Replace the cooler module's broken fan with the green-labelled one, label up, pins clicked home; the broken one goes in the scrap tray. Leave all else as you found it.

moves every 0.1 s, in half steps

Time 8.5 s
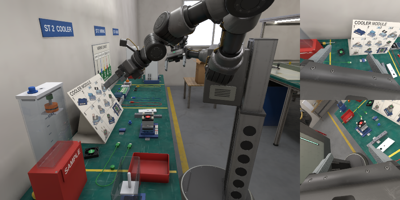C520 R537549533487564424412529538110e563534638 L461543422426563523532503595110e555474367

hold
B499500504
B498500514
B496500528
L502500496 B494500542
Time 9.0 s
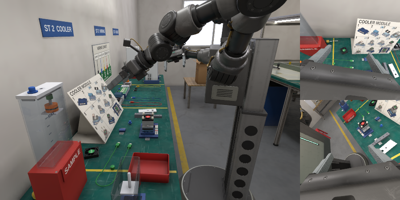C520 R536549529492563423410529534110e558534636 L466543414425563519527503596110e561473365

B492500554
L504500495 B490499564
R501500497 B489499572
L503498498 B489499574
B488499577
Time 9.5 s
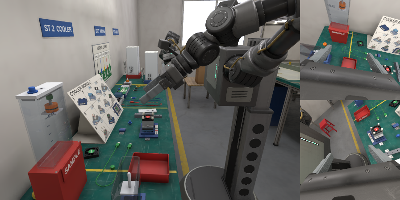C520 R535549507511564424405529510110e531534618 L496543379422563500502503600110e597474355

B488499575
B489499570
B491499562
B492500553
L497500502 B494500542
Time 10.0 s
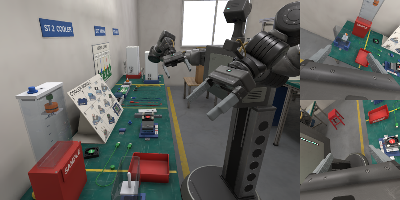C520 R538549488528564428405529488110e508534593 L530543354424563482479503598110e636474355

B495500529
R499500503 L497500502 B498500515
L497500502
R498500504 L495500503
hold
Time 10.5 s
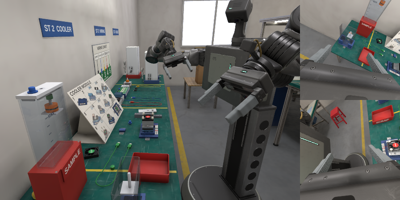C520 R539549485531564429405529484110e503534587 L536543351425563479475503597110e644474356

hold
hold
R491506497507506496460 L488508508504506507480
R476516492514514493460 L473518518507512514500
R463524488519522489460 L460530527512518521500
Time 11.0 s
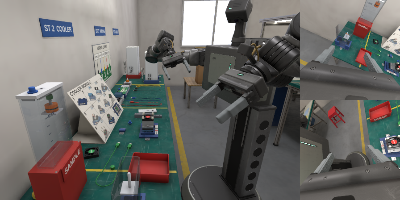C520 R536551485529567431406533492098e503534586 L532545354421559485480499598090e644478352

R458528485524526489460 L455534530515522526500
R457528486524528489460e493470476 L450536536516522530500
R457528486523532492460e496456479 L444538542514520532500
R456528488522532493463e498454482 L440542550512516533500
R457530490522532493500e498456479 L436546555511512531500
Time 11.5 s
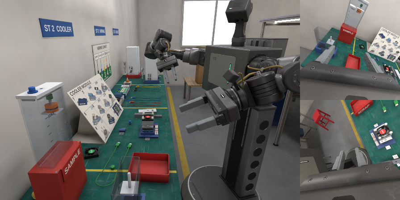C520 R526558481519577439411540523026e501526580 L519555364407537505499485599090e640511335

R458528492522530493500e498456479 L437546557508506526500
R463526491520530494500e499460477 L441544556504502521500e435728488
R463524491520530494500e497468471 L443542562502498513500e417710512
R464526493520530494500e497470466 L441544573500496507500e397676530
R461528492520532494500e498466465 L441546585499492503500e385644543
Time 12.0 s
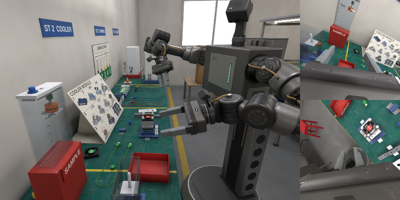C520 R516565479510586450423538551025e501517573 L504567379403525505501482598090e622562333

R459530493520534494500e502460463 L446548589499490498500e380618554
R461530492522534493500e502458460 L453544592497488495500e376588556
R464528493522532493500e500468457 L461542593494486492500
R467526493518530495500e500476457 L474536587493488493500
R473522496515524497500e501480466 L484526573496494493500
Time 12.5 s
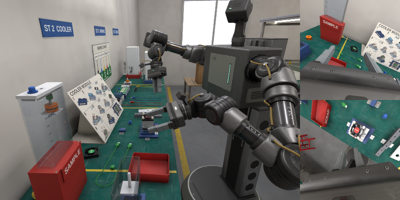C520 R507573477504593464443531576025e501509564 L494577402404529495491486599090e592583347

R479518497512520497500e503478469 L489524563498496494500
R481514496511520498500e504478471 L493518558499498496500e428448505
R479516494512520497500e503480469 L496526565499504496500e436418490
R476518497513522498500e508480466 L500524568500510493500e440404482
R476520497515524497500e505482461 L505530572502514492500e447422497
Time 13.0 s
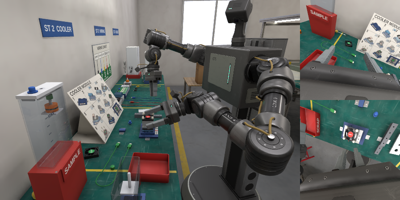C520 R501577476501597474459524588025e502504556 L493582418406533497493488599090e574571349

R475520495515524497500e503486457 L511528582503520491500e444420506
R475522495515526497500e504490456 L516532585505524489500e431404512
R471524496515528497500e507486452 L524532590505522489500e417398534
R469528497517530496500e507490445 L532536594502516489500e406422561
R466530496519532497500e509494438 L541542598493508490500e411482583
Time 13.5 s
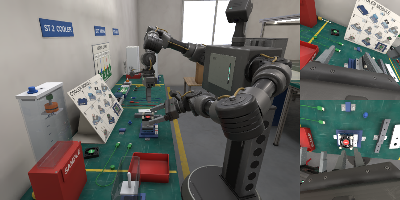C520 R494583475500599488482512598025e503501544 L498589441409540513507485599090e556550356

R468528495519534497500e512494435 L547546591483500492500
R469526494518532498500e512496439 L542544592478496496500
R475520495514526500500 L529542594479494497500
R484512498508516502500 L508534588486494500500
L493528572
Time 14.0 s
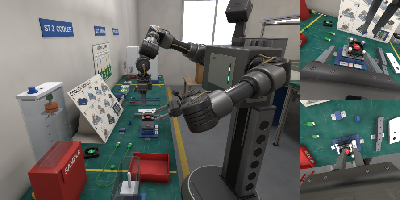C520 R488588474500600500503500600025e505501530 L504599463410544503503500600090e538561384

R498502501500502500500 L488516547
L493508522
hold
hold
hold
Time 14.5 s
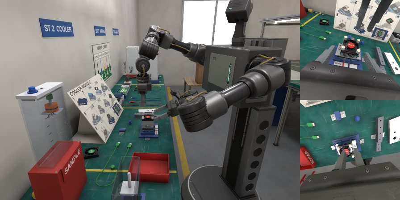C520 R488589474500600500504500600025e505501530 L503601467410544503503500600090e536564390

hold
hold
hold
R500516500 L491506501499500506500
R501534502 L482514502500500514500
R502546503 L471522503500502522500
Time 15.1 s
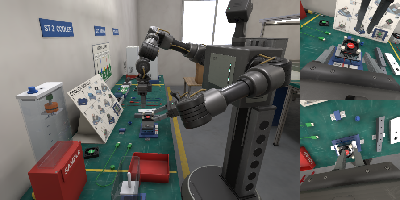C520 R488592474500600500504500600025e504503530 L501602467408540503503500600090e534559393

R499544503 L463524503501500526500
R501536502 L465522502501500526500
R500528500 L471518500500500522500
R502524499 L474512501501500512500e493488533
R502522499 L476510499e498504508
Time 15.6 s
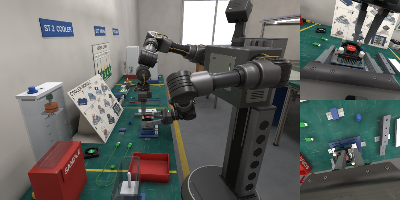C520 R488600474500600500504500600025e502509530 L493607468402521504504501600090e527545410

R502514499 L483506499e502504496
Le499504498
hold
R501498502500500500476 L502500499500500500460
L502500499500500500460
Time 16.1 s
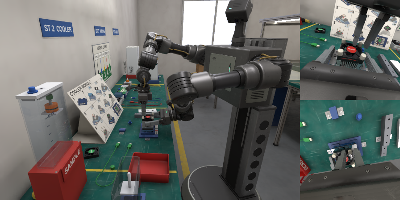C520 R488602474500600500504500600025e502510530 L491608468402521504504500600090e527546410

L500500500500500500460
L500500500500500500460
L499500498500500500460
L500500500500500500490
L500500500500500500490
L500500500500500500490
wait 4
R500490500
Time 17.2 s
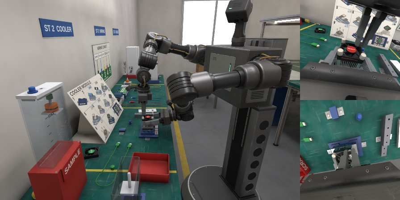C520 R488602474500600500504500600011e502510530 L491608468402521504504500600065e527546410

R500480500
R500462500
R499450503
R495446518
R488458537
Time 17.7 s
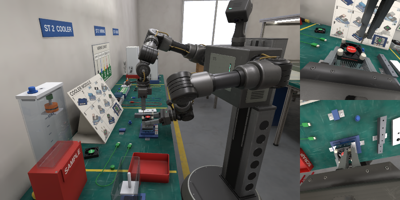C520 R488594475500600500504500600011e503505532 L491608468402521504504500600065e527546410

R477480563
R472504581
R470518592e491502573
R470524592
R470530588
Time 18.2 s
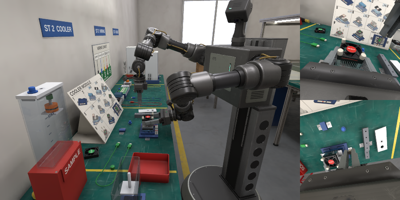C520 R481594494500600500504500600011e502503549 L491608468402521504504500600065e527545410

R470538585
R473550575
R478560565
R488560539
R495550518
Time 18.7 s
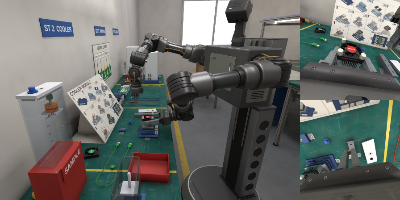C520 R476606512500600500504500600011e500512562 L491608468402521504504500600065e527546410

R499528503
R500510500
hold
hold
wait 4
R502508499
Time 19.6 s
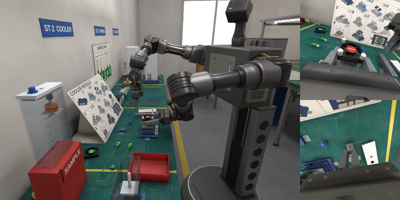C520 R475610512500600500504500600011e499514562 L491608468402521504504500600065e527546410

R503516501
R503526501
R500528500
R500530500
R500526500500500500514
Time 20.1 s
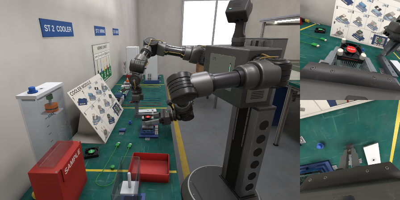C520 R476617512500600500504500600011e498518561 L491608468402521504504500600065e527546410

R500516500
hold
hold
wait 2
R500486500e502486496
R500466500e506468498
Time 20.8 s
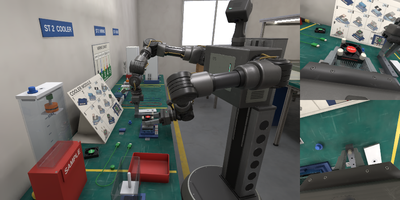C520 R476617512500600500504500600025e498519561 L491608468402521504504500600065e527546410

R502436499e511450502
R506416494e514444507
R518414473
R533430449
R546454426
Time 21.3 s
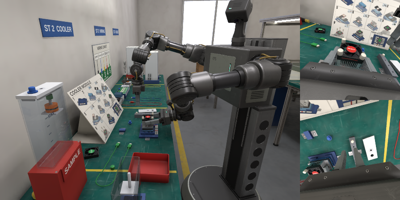C520 R479600507500600499504501600025e501507560 L491608468402521504504500600065e527546410

R554474416
R558484411
R558488411
R558492411
R556496414e512494420
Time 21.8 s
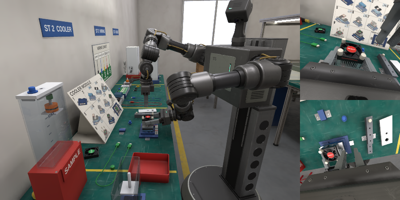C520 R493595486500600500504500600025e502504542 L491608468402521504504500600065e527546410

R549510426
R537524444
R522538468
R507538488
R500526500
